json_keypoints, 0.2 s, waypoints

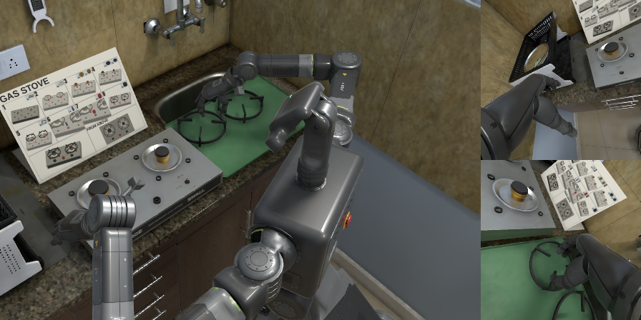R 464 -389 940, 1 0 -100, 92 40 1, 47, tips 15 15 124, 24 78 125, 7 78 125, -10 40 66, -22 39 60. L 394 308 1111, 0 0 -100, -100 0 0, 96, tips 15 12 123, 21 -106 124, 4 -106 125, -13 -107 122, -28 -104 102. Base. Camera -129 724 2039, 27 -63 -72, -89 -45 6
{"right": {"points": [463.4, -389.3, 1060.0, 433.3, -402.2, 939.7, 495.0, -375.4, 940.2], "thumb": [15.1, 15.4, 124.4], "index": [24.2, 77.6, 125.2], "middle": [6.5, 77.9, 125.2], "ring": [-9.8, 40.4, 65.7], "little": [-21.5, 38.9, 59.6]}, "left": {"points": [393.9, 308.1, 1231.4, 335.8, 307.9, 1111.4, 451.8, 308.0, 1111.3], "thumb": [15.1, 12.0, 123.1], "index": [21.1, -105.7, 124.2], "middle": [4.0, -106.2, 125.3], "ring": [-12.5, -106.9, 121.5], "little": [-28.1, -104.4, 102.2]}, "base": [0.0, 0.0, 0.000]}

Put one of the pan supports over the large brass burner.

{"right": {"points": [457.9, -418.8, 1041.4, 426.9, -432.8, 921.4, 488.5, -404.5, 921.4], "thumb": [14.9, 15.1, 124.5], "index": [24.1, 77.6, 125.2], "middle": [6.5, 77.9, 125.1], "ring": [-9.8, 40.4, 65.8], "little": [-20.9, 39.0, 59.0]}, "left": {"points": [394.1, 308.2, 1231.4, 335.9, 308.0, 1111.5, 451.9, 308.0, 1111.3]}, "base": [0.0, -0.1, 0.000]}
